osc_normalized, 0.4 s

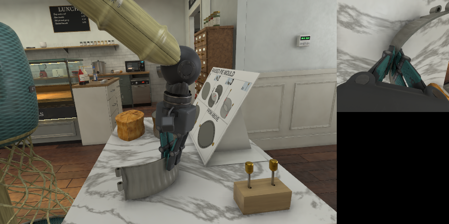R 688 -569 70, -12 11 -99, -68 71 16, 5. Camera 585 -1006 316, 22 94 -26, 97 -24 -6

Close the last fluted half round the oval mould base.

[0.089, 0.208, 0.403, 0.005, -0.006, 0.107, 1.00]
